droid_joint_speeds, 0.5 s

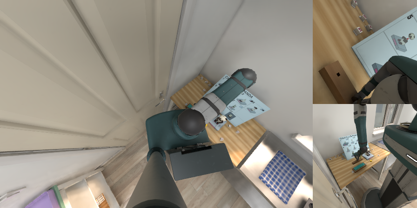R joints 63 81 110 -50 -16, 257 -373 38, -13 -11 -98, 65 -76 0, 0, tips 15 37 126, 16 56 127, 6 43 74. Torso joints 961. Base. Camera -5 163 1027, 36 -6 -93, -17 -98 0

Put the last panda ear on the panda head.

[0.01, -0.07, 0.07, 0.00, 0.00, 1.00, 0.002, 0.002, -0.003, 0.001, 0.000, -0.003, 0.001, 0.000, -0.009, 0.000, 0.000, 0.000, 0.000]
